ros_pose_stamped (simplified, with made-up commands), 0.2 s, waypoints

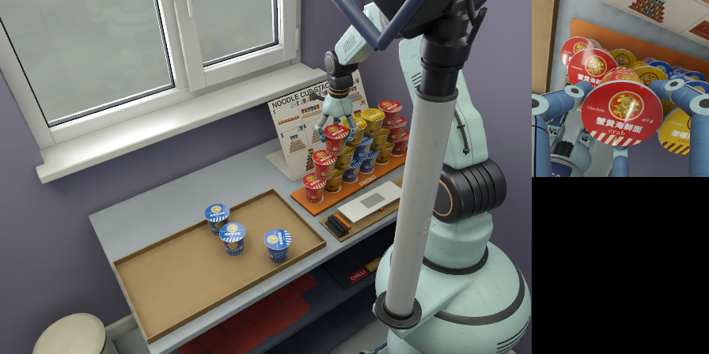R 497 -108 239, 1 -1 -100, -18 -98 1, 69, tips 0 -41 146, 37 21 146, -37 22 146. Base. Camera -333 659 1014, 65 -39 -65, -55 -84 -4
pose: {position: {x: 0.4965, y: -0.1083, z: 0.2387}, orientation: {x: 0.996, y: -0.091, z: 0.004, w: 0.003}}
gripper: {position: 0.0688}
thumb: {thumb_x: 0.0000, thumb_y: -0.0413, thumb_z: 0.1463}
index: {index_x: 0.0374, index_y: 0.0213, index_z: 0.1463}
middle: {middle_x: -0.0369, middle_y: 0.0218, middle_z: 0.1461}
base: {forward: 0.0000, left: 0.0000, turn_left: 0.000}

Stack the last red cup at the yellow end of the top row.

pose: {position: {x: 0.4965, y: -0.1083, z: 0.2328}, orientation: {x: 0.996, y: -0.091, z: 0.005, w: 0.004}}
gripper: {position: 0.0539}
thumb: {thumb_x: 0.0000, thumb_y: -0.0318, thumb_z: 0.1447}
index: {index_x: 0.0249, index_y: 0.0138, index_z: 0.1434}
middle: {middle_x: -0.0235, middle_y: 0.0154, middle_z: 0.1432}
